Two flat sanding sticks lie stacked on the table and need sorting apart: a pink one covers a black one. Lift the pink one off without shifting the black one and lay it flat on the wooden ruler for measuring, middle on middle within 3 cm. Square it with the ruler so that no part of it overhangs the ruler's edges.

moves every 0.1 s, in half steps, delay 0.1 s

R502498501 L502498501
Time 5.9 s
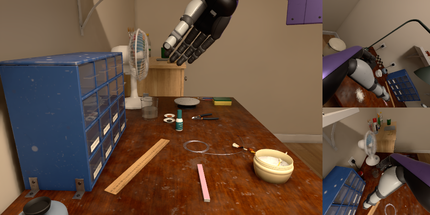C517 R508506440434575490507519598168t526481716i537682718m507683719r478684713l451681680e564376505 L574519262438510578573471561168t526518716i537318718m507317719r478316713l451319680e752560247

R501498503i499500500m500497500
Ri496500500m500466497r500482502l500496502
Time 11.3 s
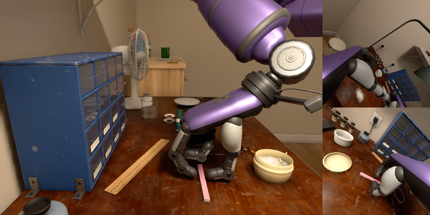C517 R525582369491600501402491516007t529558696i532606698m510576630r483571616l462568605e519436443 L574518262438510578573471561168t526518716i537318718m507317719r478316713l451319680e752560247

R502508501m499500500
Ri501500500
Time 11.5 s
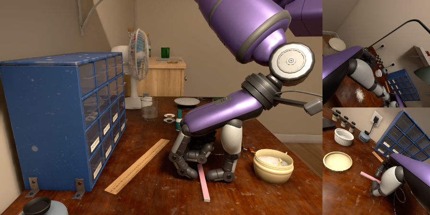C517 R526583369492600500402492516006t529559695i532606698m509576630r483571616l462568605e519435441 L574518262438510578573471561168t526518716i537318718m507317719r478316713l451319680e752560247

hold
hold
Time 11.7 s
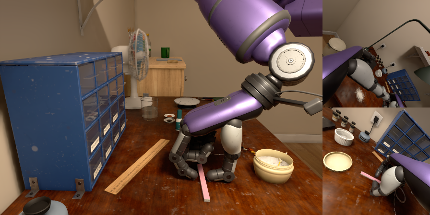C517 R526583369492600500402492516006t529559695i533606698m508576630r483571616l462568605e519435441 L574518262438510578573471561168t526518716i537318718m507317719r478316713l451319680e752560247

R499496502t500503501i499496500m501500500
R499490502i499495500
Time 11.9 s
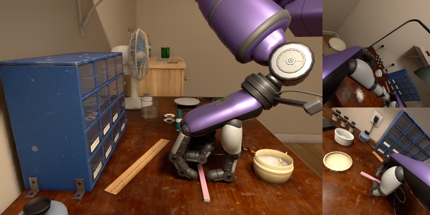C517 R526583369492600500402492516006t529559695i533606698m508576630r483571616l462568605e519435441 L574518262438510578573471561168t526518716i537318718m507317719r478316713l451319680e752560247

R499490502t500504501i499495500
Rt500504500i499495500
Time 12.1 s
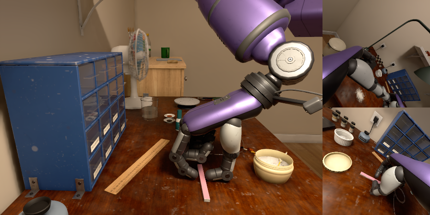C517 R525582369492600500402492516002t529561696i532602698m509576630r483571616l462568605e519435442 L574519262438510578573471561168t526518716i537318718m507317719r478316713l451319680e752560247

Ri500495500m501500500
Rt500503500i500494500
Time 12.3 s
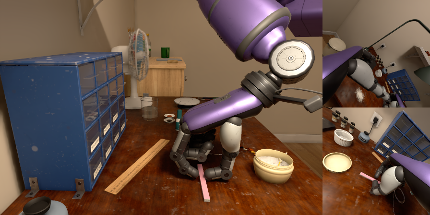C517 R525582369491600500402491516000t529563696i532601699m510576630r483571616l462568605e519434442 L574518262438510578573471561168t526518716i537318718m507317719r478316713l451319680e752560247

Rt500503500i500494499
Rt500504500i500494499
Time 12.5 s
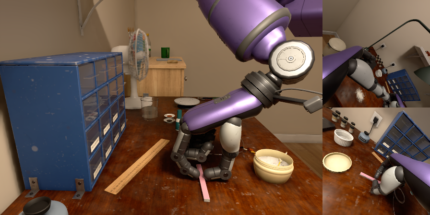C517 R525582369491600501402491516000t529565696i532597699m511576629r483571616l462568605e519434442 L574518262438510578573471561168t526518716i537318718m507317719r478316713l451319680e752560247

Rt500499500i499499500
Rt501501498i500497498m500500498r500500498l501501498
